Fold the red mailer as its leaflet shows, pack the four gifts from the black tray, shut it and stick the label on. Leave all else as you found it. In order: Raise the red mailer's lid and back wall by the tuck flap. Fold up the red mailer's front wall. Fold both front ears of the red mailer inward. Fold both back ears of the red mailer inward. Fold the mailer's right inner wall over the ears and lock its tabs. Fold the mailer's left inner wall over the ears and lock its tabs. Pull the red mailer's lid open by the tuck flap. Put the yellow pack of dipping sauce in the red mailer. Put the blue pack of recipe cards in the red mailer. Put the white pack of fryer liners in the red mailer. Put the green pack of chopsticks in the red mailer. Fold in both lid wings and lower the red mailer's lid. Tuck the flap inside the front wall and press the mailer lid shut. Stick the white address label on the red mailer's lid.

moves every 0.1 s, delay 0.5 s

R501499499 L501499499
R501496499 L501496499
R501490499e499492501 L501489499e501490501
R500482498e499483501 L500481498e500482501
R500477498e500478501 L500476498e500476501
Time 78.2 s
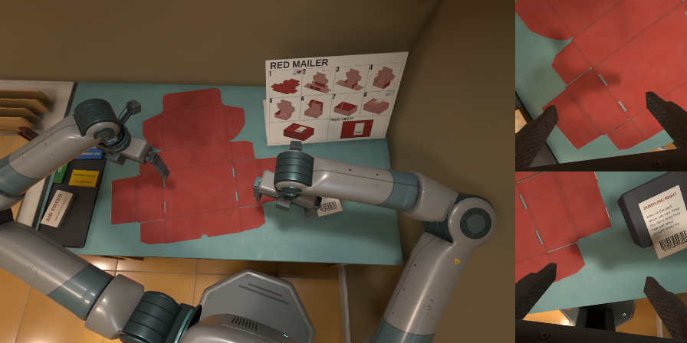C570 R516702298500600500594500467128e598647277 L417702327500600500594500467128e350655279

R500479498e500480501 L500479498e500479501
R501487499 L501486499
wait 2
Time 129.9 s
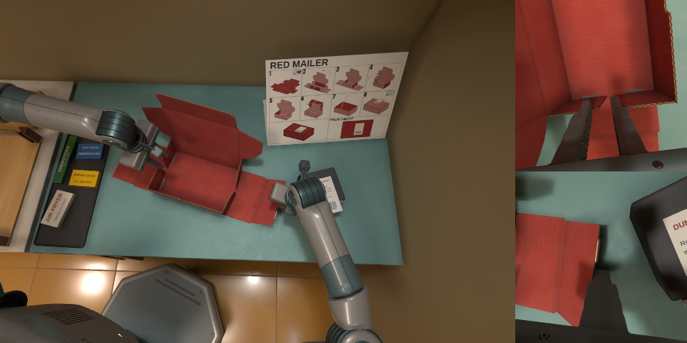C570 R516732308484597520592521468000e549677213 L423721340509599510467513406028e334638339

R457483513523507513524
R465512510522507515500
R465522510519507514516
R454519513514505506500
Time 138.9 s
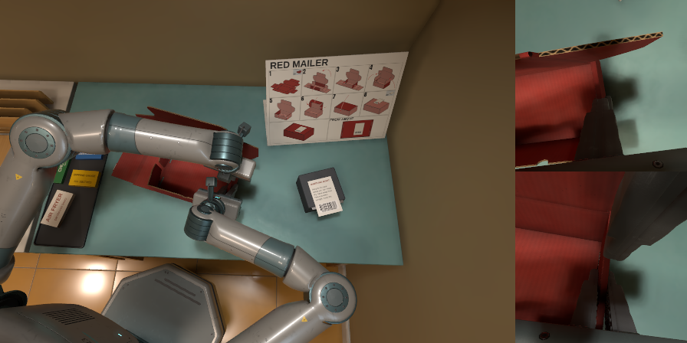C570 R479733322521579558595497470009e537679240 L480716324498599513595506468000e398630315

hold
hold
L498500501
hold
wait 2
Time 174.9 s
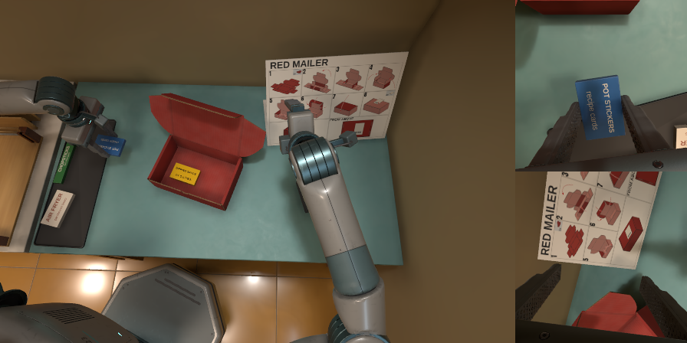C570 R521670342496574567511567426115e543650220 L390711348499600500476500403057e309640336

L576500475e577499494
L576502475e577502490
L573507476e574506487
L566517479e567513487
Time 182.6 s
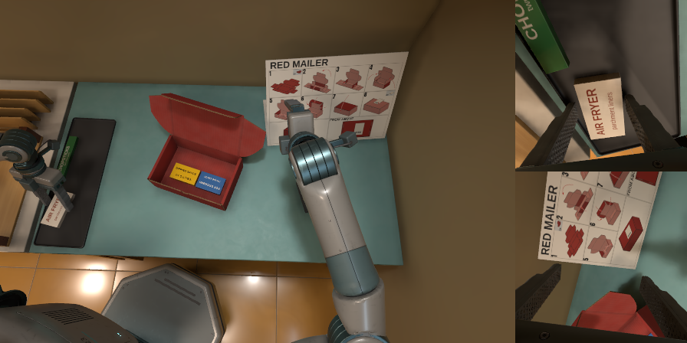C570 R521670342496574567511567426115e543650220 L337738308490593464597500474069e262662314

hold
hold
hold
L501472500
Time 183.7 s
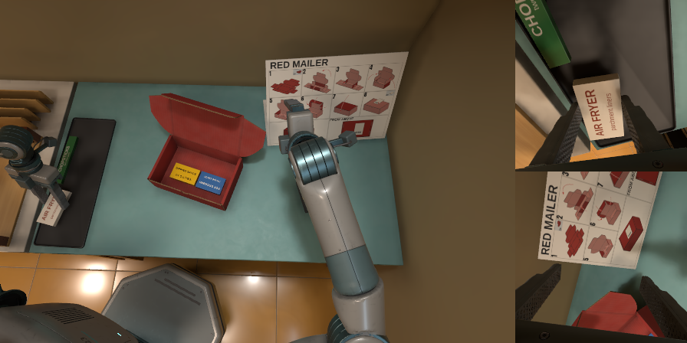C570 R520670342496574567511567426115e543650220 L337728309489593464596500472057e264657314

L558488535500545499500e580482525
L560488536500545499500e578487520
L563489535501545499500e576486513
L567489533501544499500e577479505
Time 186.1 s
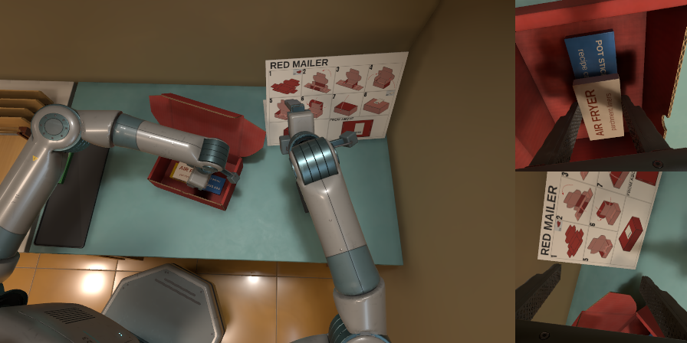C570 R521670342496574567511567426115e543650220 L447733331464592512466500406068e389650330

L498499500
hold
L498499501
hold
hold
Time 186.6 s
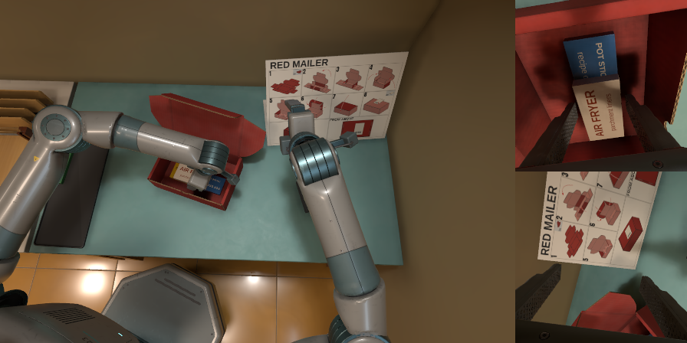C570 R521670342496574567511567426115e543650220 L447734331465593513466500406070e389651330

hold
L499473499e499485496
L499447499e496472493
L498426500500500499500e493460490
L493427500e488462491
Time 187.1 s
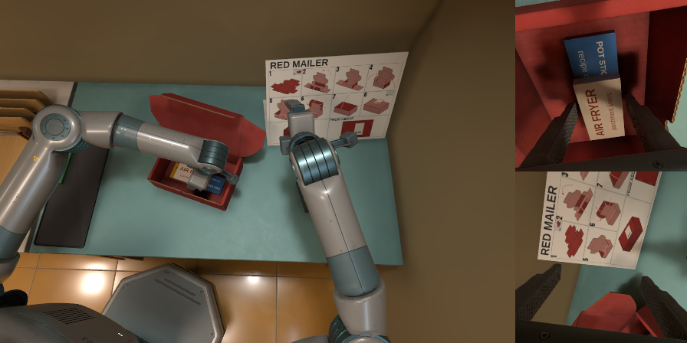C570 R521670342496574567511567426115e543650220 L447734331465593513466500406070e388651330

L476443506499500495500e464468504
L457464513498500490500e437479518
L440485519497500486500e412492528
L432498521496501485500e402503527
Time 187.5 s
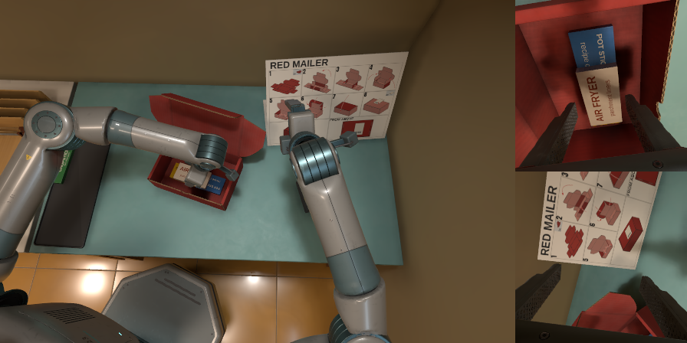C570 R521670342496574567511567426115e543650220 L447720331465593513466500406070e387642328

L430504519496503485500e399511522
L430506517496505487500e400517515
L429508516496510489500e402522508
L428509514495515491496e405525500
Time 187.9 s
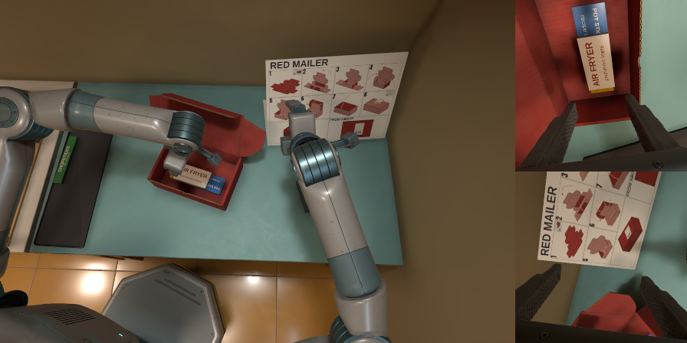C570 R521670342496574567511567426115e543650220 L438705334472595512466502406070e376634330

L427510512496521493500
L426510510496525495495
L426511507497530497500
L426512506498534499495e428529478
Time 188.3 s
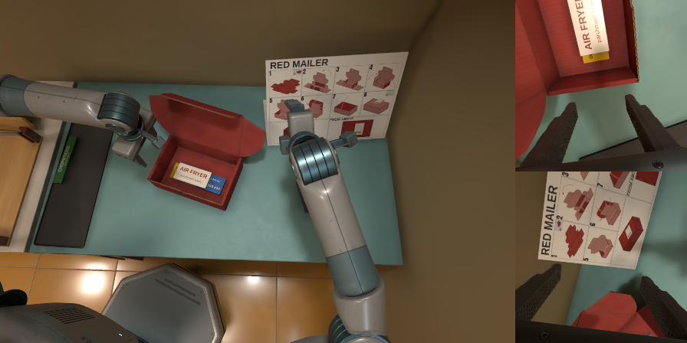C570 R521670342496574567511567426115e543650220 L411707342492599508461504408070e331637339

L425514504498538501500e433528474
L425514503499541502494e437526470
L425514502499542502500e441528467
L425514502499543502488e445527464
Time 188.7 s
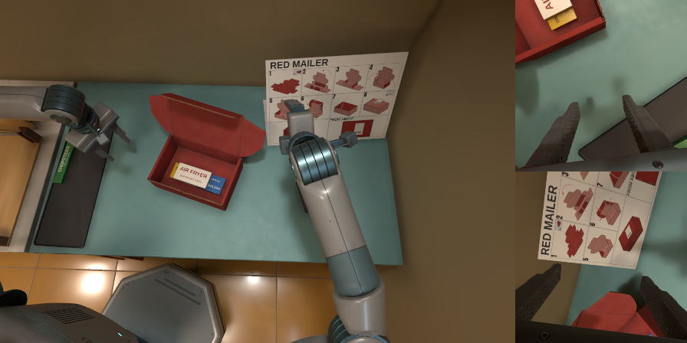C570 R521670342496574567511567426115e543650220 L389710346501600505440504420063e307645337

L424514502499543502500e449526461
L428513503499541502500e456523462
L450509501500528502500
L475504500500515502500
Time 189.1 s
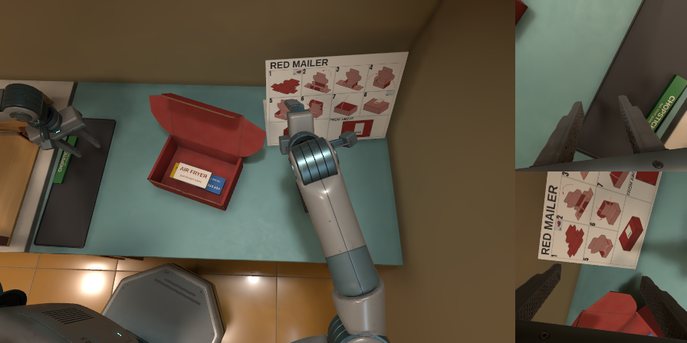C570 R521670342496574567511567426115e543650220 L362715348502600502411503455052e281655328

hold
L501499500500501501500
hold
hold
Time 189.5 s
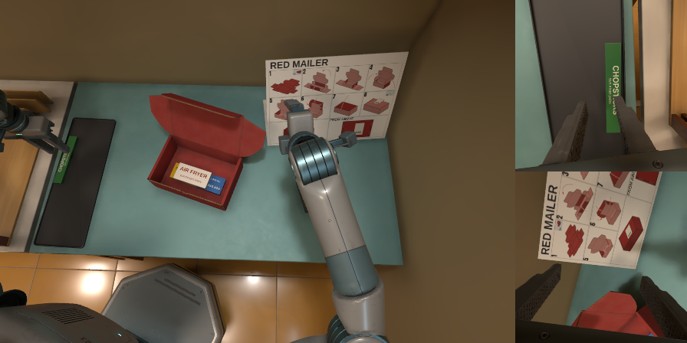C570 R520670342496574567511567426115e543650220 L334721350501600500400501507040e259666311

hold
L501498498
L502498497
hold
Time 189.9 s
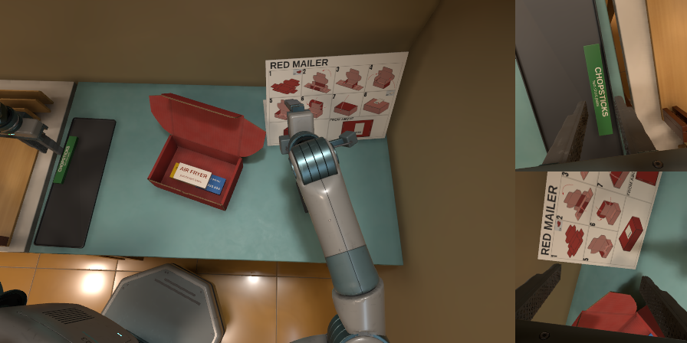C570 R521670342496574567511567426115e543650220 L333721350500600500401500511040e258666311

hold
L500499499
hold
hold
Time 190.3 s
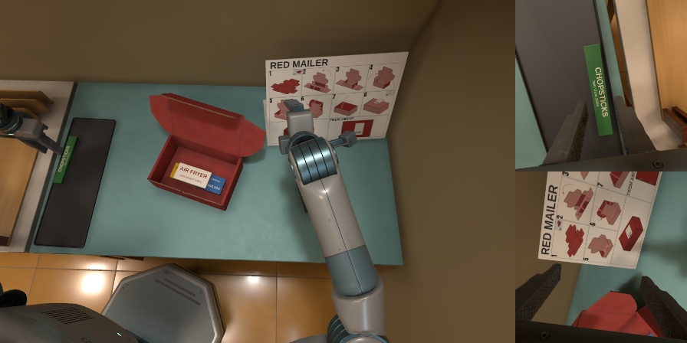C570 R520670342496574567511567426115e543650220 L333721350500600500401500511040e259666311

L500513499
L501526499
L501536498
L500536498
L500530498
L500521498
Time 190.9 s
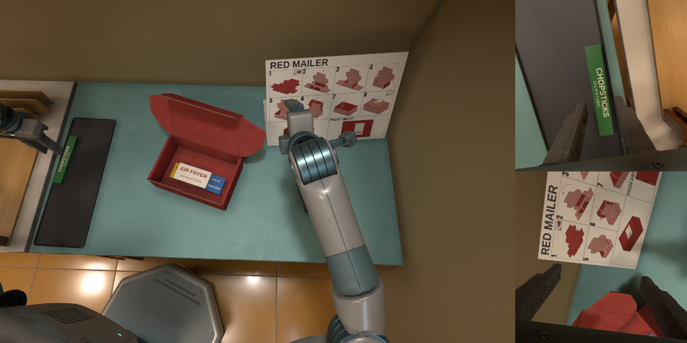C570 R521670342496574567511567426115e543650220 L333721349500600500401500511040e259666311

L500510499
L500503499
hold
L500499499500500500485
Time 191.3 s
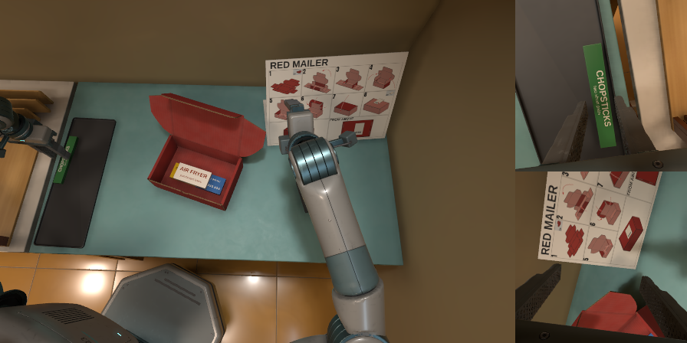C570 R521670342496574567511567426115e543650220 L334733349500600500401500511040e258670311

hold
hold
hold
hold
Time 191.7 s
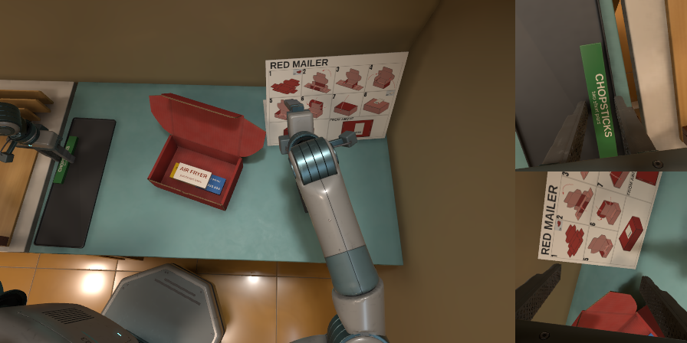C570 R521670342496574567511567426115e543650220 L333737349500600500401500511040e258671310

hold
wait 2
L502473499500499500497
L507448499500496500500e508483507
L525438498501486500500e520474518
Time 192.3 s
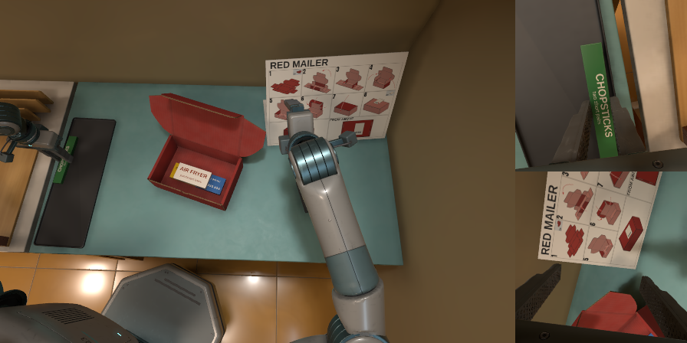C570 R521670342496574567511567426115e543650220 L333738349500600500401500511027e258671310

L544448496500475500500
L562465496500466500500
L571477496500460500500
L576484495500458500500e562470540
L577486494500457500500
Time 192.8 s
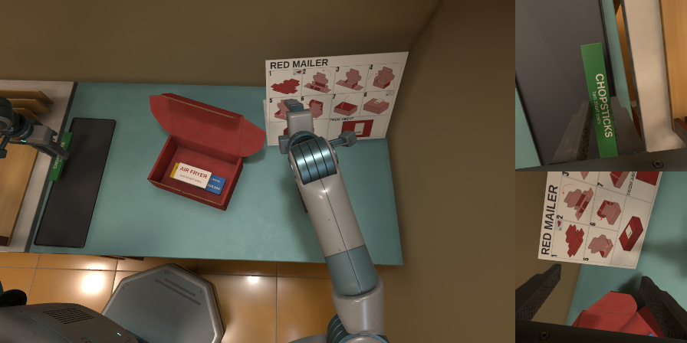C570 R520670342496574567511567426115e543650220 L335727349500600500400500508027e258669311

L577487494500458500500
L576488493500460499500
L576489492500463499500e571477523
L576490490500467499500e573477518
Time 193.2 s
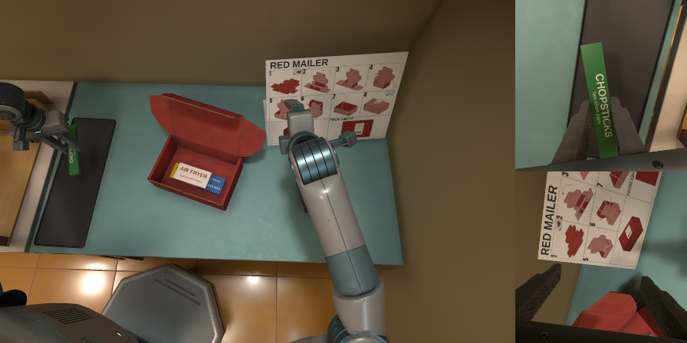C570 R521670342496575567511567426115e543650220 L359715348500600500408500462027e278656326

L576492488501472499500e576480514
L576494485501478499500e575485510
L575496483500484499500e575488506
L574498481500490499500e575491502
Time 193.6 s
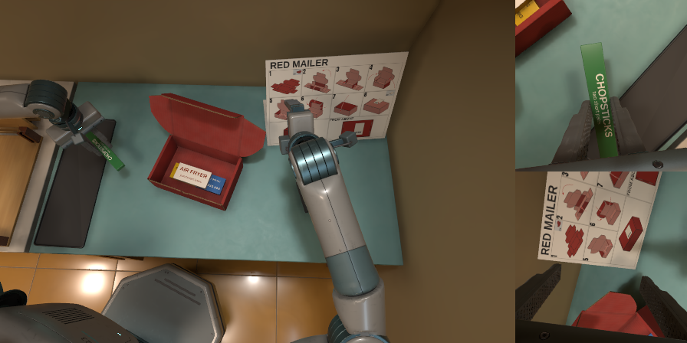C570 R521670342496574567511567426115e543650220 L383711346499600500433500426027e296649334

L574500479500495499500e575494498
L572503478e574499495
L564515480e566507495
L552530483
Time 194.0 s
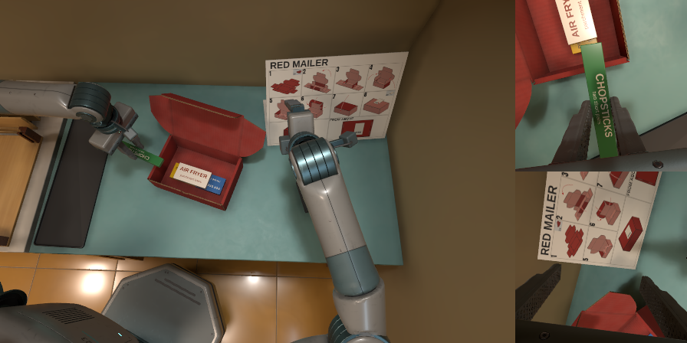C570 R521670342496574567511567426115e543650220 L413708341499600500462500407027e329640340

L531547489
L514555495
L502546499
L499529500500500499513
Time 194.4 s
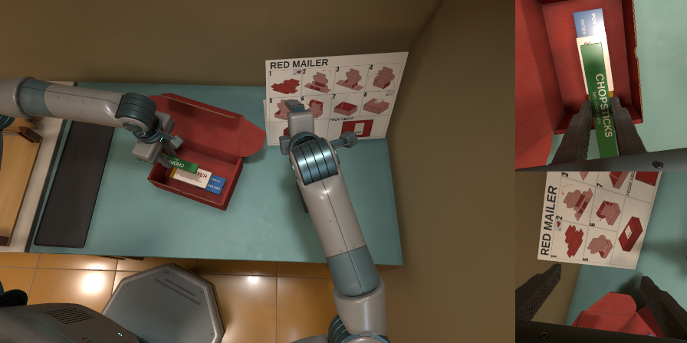C570 R521670342496574567511567426115e543650220 L439710334499600500466499406027e354639338

L498512499
hold
hold
hold
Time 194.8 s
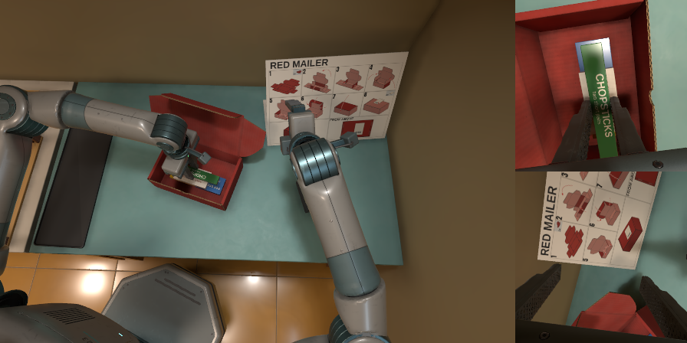C570 R521670342496574567511567426115e543650220 L448725331499600500466500406027e363646339

hold
hold
L499499500
L498499501
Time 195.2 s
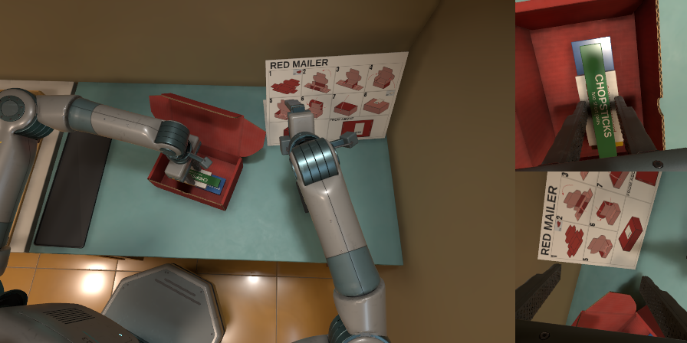C570 R521670342496574567511567426115e543650220 L447730331500600500466500406040e364650340

hold
hold
L498499500
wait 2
R493503504 L499474500e500485496
R488506508 L498448500e498471492
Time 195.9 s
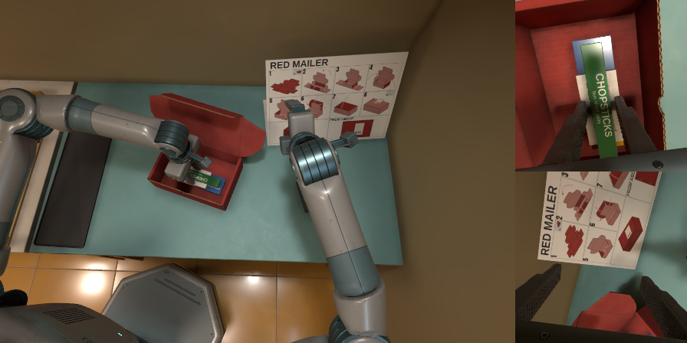C570 R521670342496574567511567426115e543650220 L447730331500600500466500406040e363650340

R484509511500501500500 L496428500e495462489
R484509511 L490427501500500500503e491464489
R485510512500502500500 L477433507
R485511513 L463440513500500500514
R485511514 L451447518
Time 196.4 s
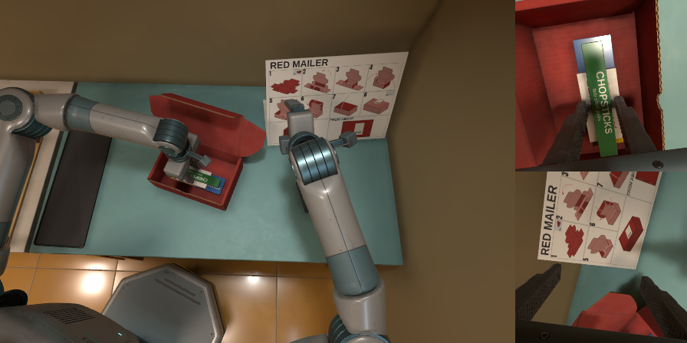C570 R519671343496574567511567426115e543650221 L447723332500600500466500406040e362646339

R485511514 L446451520501500500517e453482497
R487511514500501500500 L447455526504502499500e451484496
R490512513 L452460535508505496516e451489496
R492513514 L465473551516511492500e450499498
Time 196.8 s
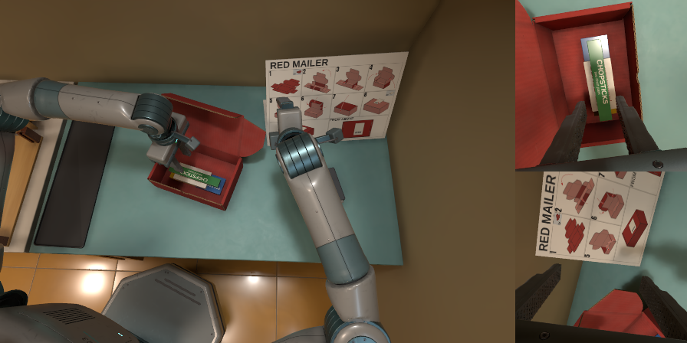C570 R515675348497574567509567426115e541651226 L441699333500600500466500406057e355634336

R493514515 L478486566524516488510e450510501
R495515515 L489494575531520485500e449520503
R497515515 L495498577533521483507e449529504
R498515515 L500503576532520483500e452537505
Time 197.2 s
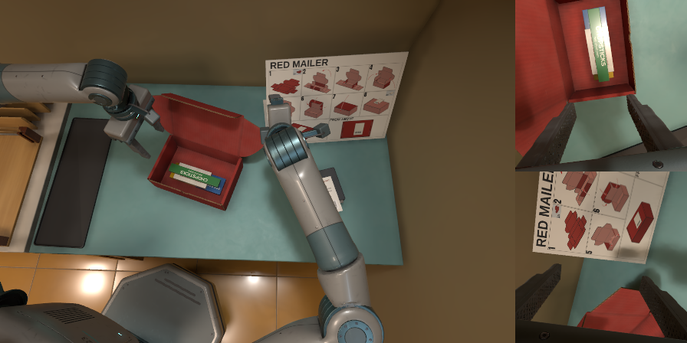C570 R510679353498575567508566426115e539652231 L423683343503600504464505407090e337628335

R499514515 L505509573529518484507e462540506
R499514515 L515523564521513489500
R500514514 L522535551513508494500
R501510509 L520530531
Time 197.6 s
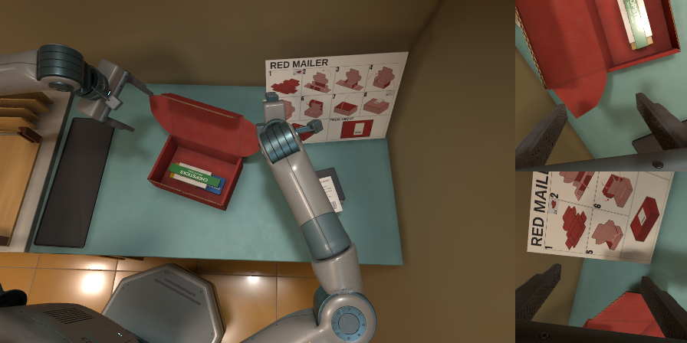C570 R509684358498575566508566426115e538653234 L418680364520594528451535420107e323631335

R501504504501501500500 L512517514
hold
hold
hold
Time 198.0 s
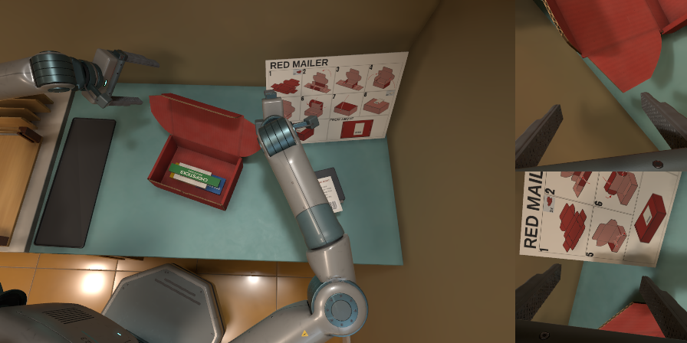C570 R508690364498575566509566426115e535657240 L421686391543576549446565447114e310646338

R500500499 L501500499
hold
L502499498
L502499498
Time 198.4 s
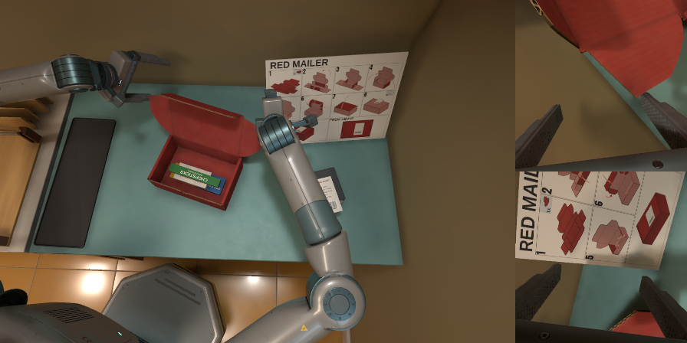C570 R509691365498574567508567426115e535658240 L424690395544574550446567449114e312648339

hold
R500499499
hold
hold
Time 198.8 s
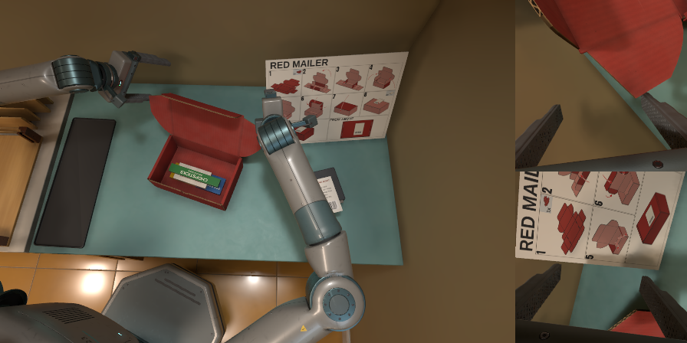C570 R509692365499574567508567426115e535658240 L424691395544574550446567449114e312649340

R495496495 L502498495
R491493491 L504496491
R488490487 L504493486
R488490484 L502491482
R485488480 L500489475
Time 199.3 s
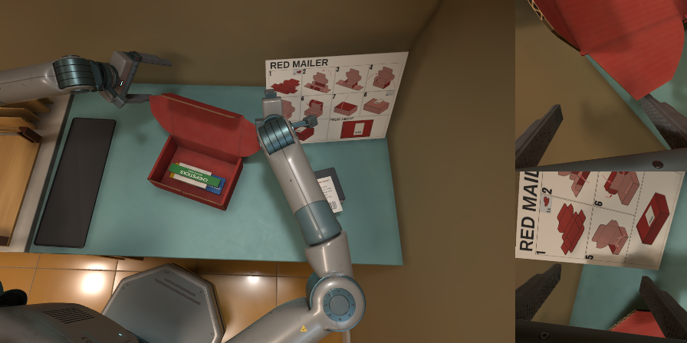C570 R509691365499574567508567426115e535658240 L425691395544574550446567449114e313649340

R480487476 L500487468
R473486473 L504486461
R466488473 L509487457e504487497
R466491476 L512492460499499498500
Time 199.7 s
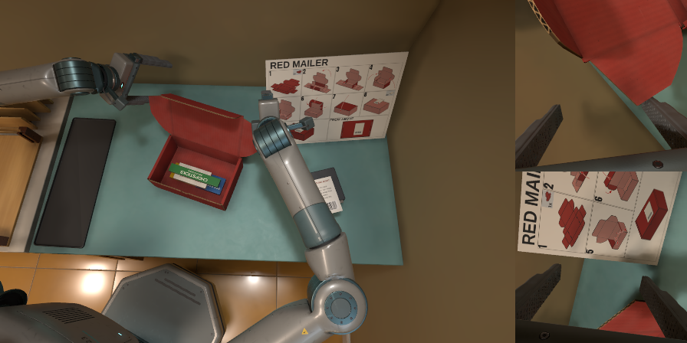C570 R506689362499574567508567426115e536656238 L426689391543575551445566449115e313647339

R467495480 L513496464
R467497485 L516497468
R469499490498500501500e492491510 L517499472498499500500
R477505490490500504500 L512504477490500503500
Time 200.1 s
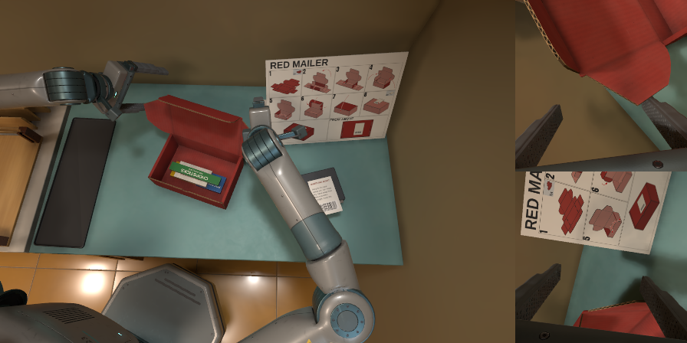C570 R500686354499574567510567426115e538654235 L425686381543574551445566450115e312645338

R485511489480500507474 L505511482480500507474
R489516491472500510500 L502516486472500509500
R489517493470500511462 L503518488470500510462
R489518487475500510500 L499518483475500508500e522506505
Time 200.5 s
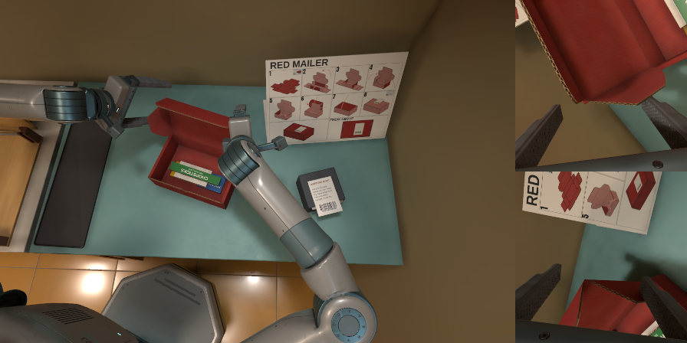C570 R489684348499574567508567426115e537652234 L430684369544574550446567449114e315641338

R491519479482500507500 L494519478482500506500
R495514481490500504500 L493514482490500503500
hold
hold
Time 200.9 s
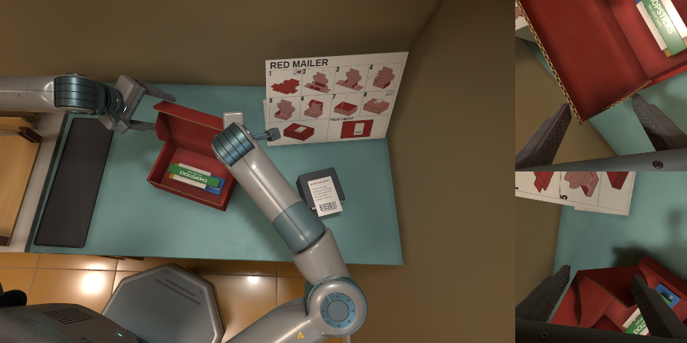C570 R483688345492588548504548412076e533648240 L432688364537587532441548435076e322640339

hold
hold
hold
R495508484 L493508485499500500500
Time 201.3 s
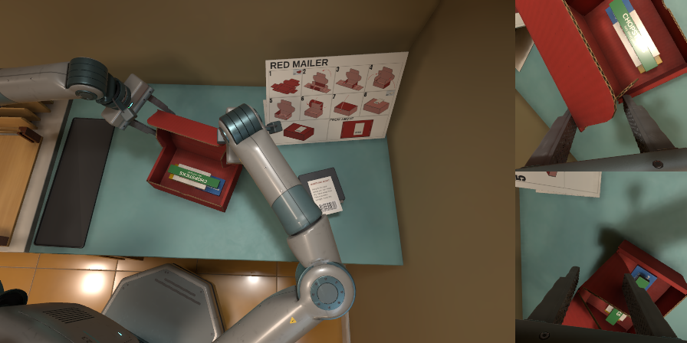C570 R481694340485595529501529404063e529649246 L431694358530594513438530427063e327642340

R491518469499500501487 L487518471499500501487
R489526464 L485526465
R490528469499500501485 L488527469499500500487
R492527476e510511489 L491527477e492510502
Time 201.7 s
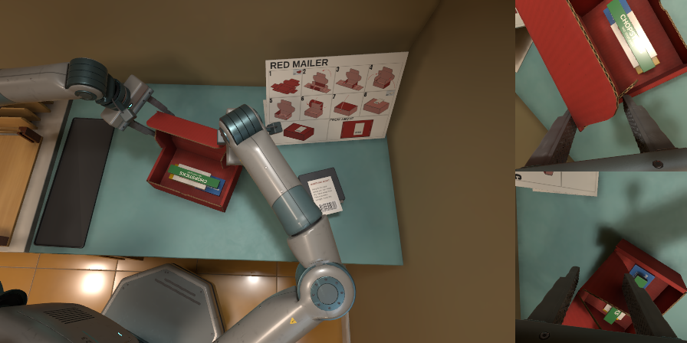C570 R481694339485595528501529404063e529649246 L430694358530595512438529427063e326642340

R494526482 L493527482499500500503
R498523486 L493526488
R501523489499500500503 L494523493
R502517494 L495515497
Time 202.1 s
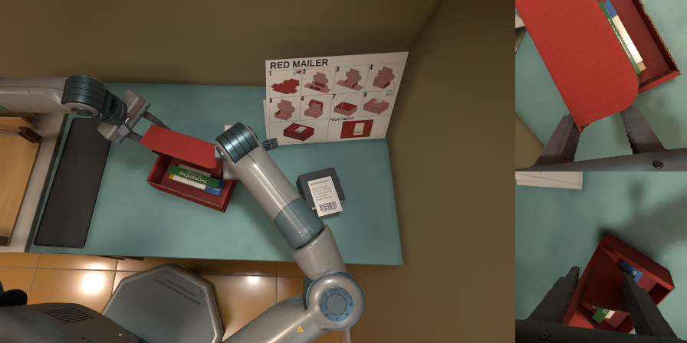C570 R478701329484595528500528404063e534653240 L426701348530595512438528427049e321645340

R501508498
hold
hold
hold
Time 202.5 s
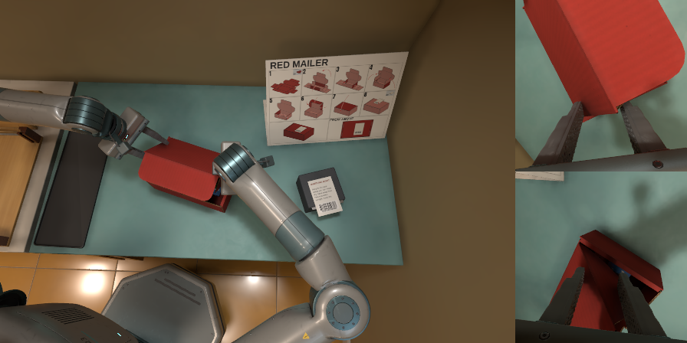C570 R476709324484595528500529404050e536655237 L424709343530595511438528427053e319647341

hold
hold
L490490496496495505500
L481480491491489510523
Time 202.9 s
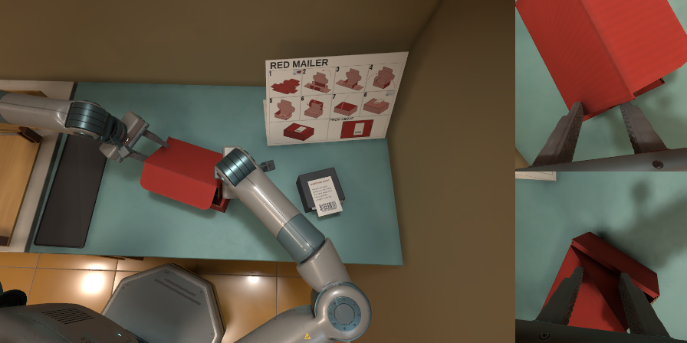C570 R477712324484595527500528404053e537658237 L423712343530595511438528427053e318649341

L476472483486482517500
L478472476483478521524
L489476470482478522500e541473496
L503480468484480520514
L527488470489487513500
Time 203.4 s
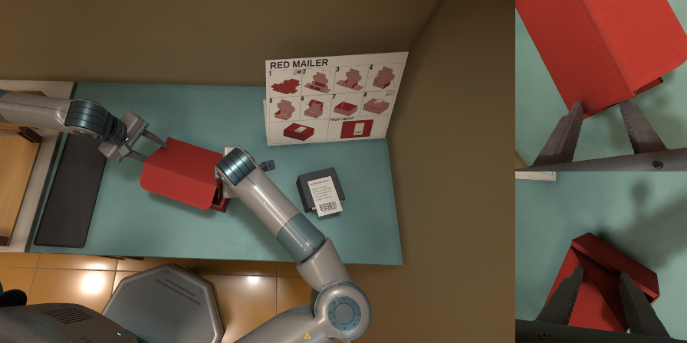C570 R477712324484595527500528404053e537658237 L421711343527596510440524424054e318649341

L544497474495493507500
L541508482
L525514490501500500500e527504500
R499500499 L509515497505500497500
